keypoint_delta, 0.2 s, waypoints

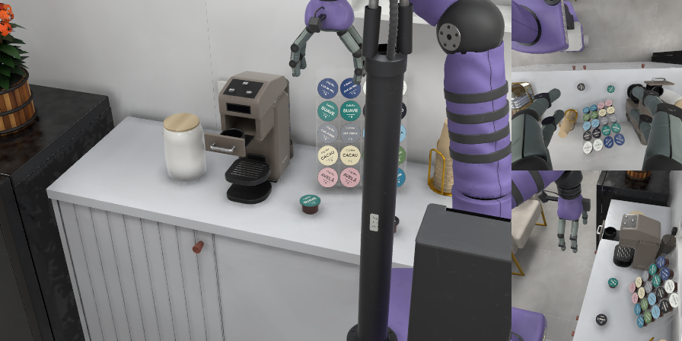R 113 616 1319, 0 100 0, -93 0 38, 106, tips 18 -61 147, 18 61 147, -18 61 147, -18 -61 147. Camera 1069, -3 54 84, 100 5 0

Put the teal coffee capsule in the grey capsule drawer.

R493546522487501507514500496t500505500i500489500m500489500r500511500
